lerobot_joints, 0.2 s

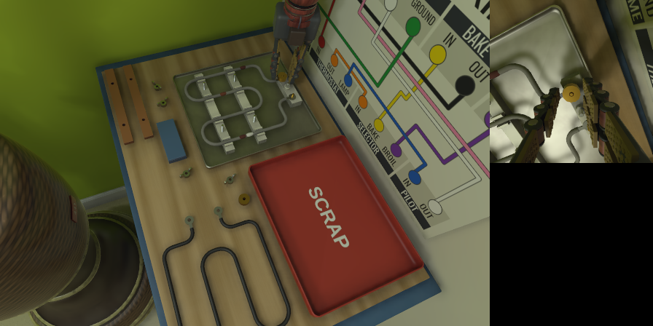R joints -14 47 20 56 0 57 122, 771 185 63, 0 0 -100, 95 -31 0, 32. Torso joints 261. Camera 473 -305 651, 19 41 -89, 95 -30 7
{"j1.pos": -14.0, "j2.pos": 46.7, "j3.pos": 20.3, "j4.pos": 55.8, "j5.pos": -0.1, "j6.pos": 56.7, "j7.pos": 122.3, "grip.pos": 25, "t1.pos": 261.2}

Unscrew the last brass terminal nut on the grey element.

{"j1.pos": -14.0, "j2.pos": 46.8, "j3.pos": 20.3, "j4.pos": 55.8, "j5.pos": -0.1, "j6.pos": 56.7, "j7.pos": 122.3, "grip.pos": 9, "t1.pos": 261.2}
